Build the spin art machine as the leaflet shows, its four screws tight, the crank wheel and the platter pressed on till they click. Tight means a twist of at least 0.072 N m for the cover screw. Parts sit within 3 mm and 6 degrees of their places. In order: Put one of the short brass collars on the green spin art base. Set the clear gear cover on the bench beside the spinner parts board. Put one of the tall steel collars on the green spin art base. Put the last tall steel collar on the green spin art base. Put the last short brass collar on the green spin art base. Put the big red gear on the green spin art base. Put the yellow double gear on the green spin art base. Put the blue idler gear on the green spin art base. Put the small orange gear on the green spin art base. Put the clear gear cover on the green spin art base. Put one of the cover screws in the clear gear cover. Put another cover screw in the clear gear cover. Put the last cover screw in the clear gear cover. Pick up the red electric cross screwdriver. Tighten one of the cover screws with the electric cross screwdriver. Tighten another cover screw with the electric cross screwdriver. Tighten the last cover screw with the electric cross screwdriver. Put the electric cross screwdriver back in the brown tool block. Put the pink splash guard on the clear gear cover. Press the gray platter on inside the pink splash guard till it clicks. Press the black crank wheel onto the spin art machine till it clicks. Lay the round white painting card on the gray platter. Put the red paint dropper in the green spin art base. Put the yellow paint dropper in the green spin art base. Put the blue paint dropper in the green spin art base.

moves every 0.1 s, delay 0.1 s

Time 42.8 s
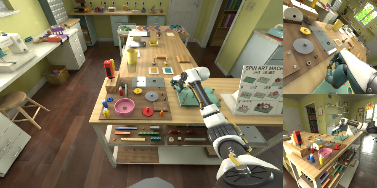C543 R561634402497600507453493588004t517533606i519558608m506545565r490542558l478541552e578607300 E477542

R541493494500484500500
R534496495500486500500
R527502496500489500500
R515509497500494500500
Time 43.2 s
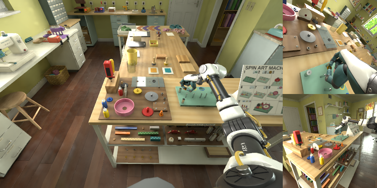C543 R576634400495600506435493576004t517533606i519558608m506545565r490542558l478541552e587597301 E477542

R505511497
R499508498
hold
hold
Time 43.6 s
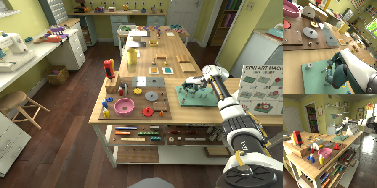C543 R579638399495600505433493574004t517533606i519558608m506545565r490542558l478541552e587596302 E477542

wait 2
R500503497
R500508497499500500500
R500509497
R499506498
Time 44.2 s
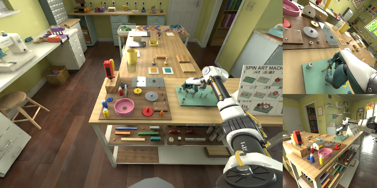C543 R579640399495600505433493574004t517533606i519558608m506545565r490542558l478541552e587597302 E477542

R499503498
hold
hold
hold
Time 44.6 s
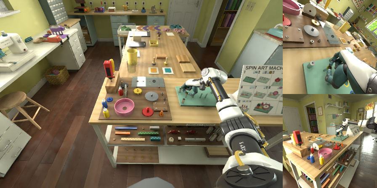C543 R579642399495600504433494574004t517533606i519558608m506545565r490542558l478541552e586597302 E477542

R499506499
R499513499
R499516498
R499514498
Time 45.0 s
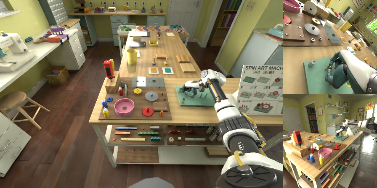C543 R579646399495600504433494574004t517533606i519558608m506545565r490542558l478541552e585598302 E477542

R499511498
R499507499
hold
R499500498
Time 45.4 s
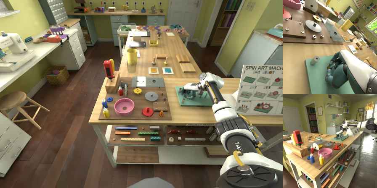C543 R579651399495600504433494574004t517533606i519558608m506545565r490542558l478541552e583599303 E477542

hold
hold
hold
Ri500498499
Rt500500501i500499500
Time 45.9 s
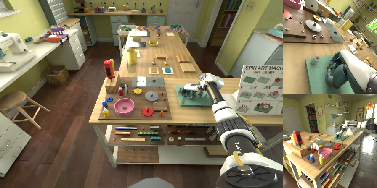C543 R579651399495600504433494574004t517533606i519558608m506545565r490542558l478541552e583600303 E477542

Rt500497501i500502500
Rt500495502i500504500
Rt499491500i499511499m500499502r500500502l500500502
Rt500491499m500499505r500499504l500499504
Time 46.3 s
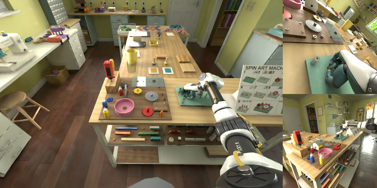C543 R579651399495600504433494574007t517531607i519560608m506545565r490542558l478541552e583600303 E477542

Rt500491500i499505500m500499507
Rt500494500m500500506r500500503l501498503
Rt500500501m500500505r500499505l501499504
Rt500504499i500496498m500500502r500499503l501499503
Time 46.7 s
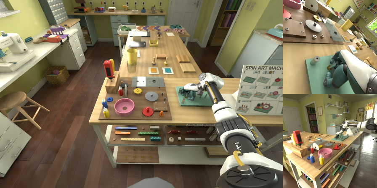C543 R579651399495600504433494574020t517521606i518569608m506543572r490541562l478540556e583600303 E477542

Rt501510498i501492496m500500498r500500499l500500499
Rt501513497i501489495
Rt500500501i499504501m500500501r500500502l500500501
Ri499507503r500500502l500500502
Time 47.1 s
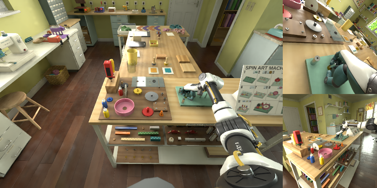C543 R579651399495600504433494574007t517530604i518561604m506543571r490541563l479539557e583600303 E477542

Rt500493502i499508503r500500502
Rl500500501
R499497499i499502501
Rt500498501
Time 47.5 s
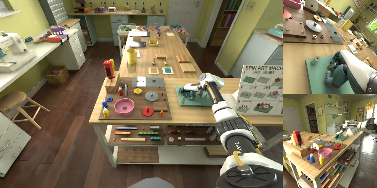C543 R579651399495600504433494574016t517525606i517569608m506543574r490540566l478539560e583600303 E477542

Rt500499501
hold
Rt500501500
R500495498i500499500
R500481498
R499465498i500499499
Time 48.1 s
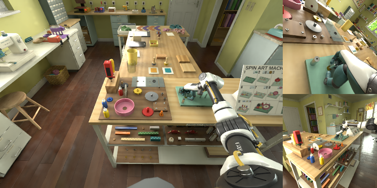C543 R579650399495600504433494574016t517525607i517569608m506543574r490540566l478539560e583599303 E477542

R497458499500501500500
R493462500499504500500
R487477503499509500500
R481490506499514500500
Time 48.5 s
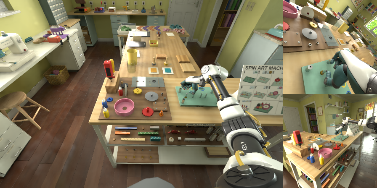C543 R578635400495600504436494577015t517525606i517568607m506543574r490540566l478539560e587596302 E477542

R477498508499517500500
R475499509499518499500
R475498508499518499500
R476498508499518499500
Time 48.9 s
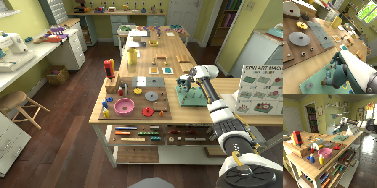C543 R569635403497600503456496590015t517525606i517568607m506543574r490540566l478539560e581602302 E477542

R477498508499518499500
R477498508499517499500
R477498508499517499500
R478498507499516499500
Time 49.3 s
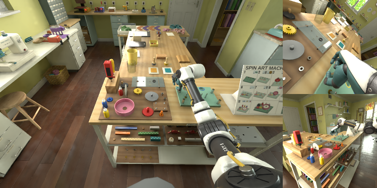C543 R559635407498600502481498598015t517525606i517568607m506543574r490540566l478539560e569607305 E477542

R485498504499511499500
hold
hold
hold
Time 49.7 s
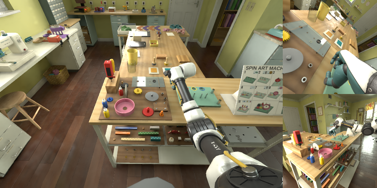C543 R555635409499600501494499600015t517525606i517568607m506543574r490540566l478539560e560609308 E477542

hold
Ri500501501
Rt500495505i499508504m499501505r500500502
Rt500479514i499528508m498512523r499499512l500499504
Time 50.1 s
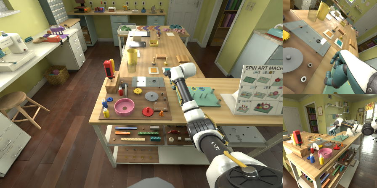C543 R555635409499600501493499600015t517525607i517569608m506543574r490540566l478539560e560609308 E477542

Rt500459512i501542506m497546540r497522541l499507529
Rt497450498i504542498m498577529r496567544l495541545
Rt496462488i505533491m500573507r497586522l490579523
Rt496479488i503519492r500565497l490574495
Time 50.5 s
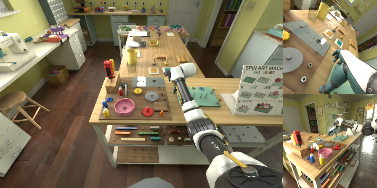C543 R555635409499600501493499600096t516477618i519616613m503604617r487583615l475562602e560609308 E477542

Rt500492492r502524493l497541481
Rr501509495l501512489
Rr500505497l501505494 B501499501
Rl500504496 B506494511
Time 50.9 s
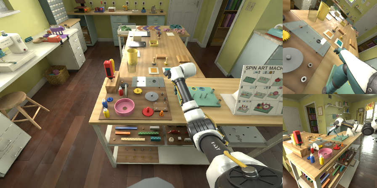C543 R555635409499600501493499600096t515464607i521630607m504630608r488628606l470622587e560609308 E477542

B516484528
B525475545
B531470553
B530471551
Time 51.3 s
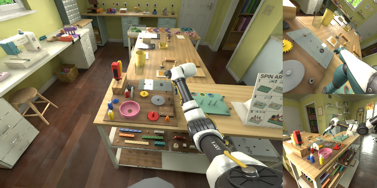C543 R556634410499600501493499600096t515464606i521630607m504630608r487631605l469625584e561608307 E477542

B525476543
B514486525
hold
hold
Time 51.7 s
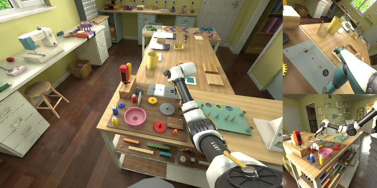C544 R554636407499600500493500600096t515464606i521630607m504630608r487631605l469625584e559609303 E477542

hold
hold
hold
hold
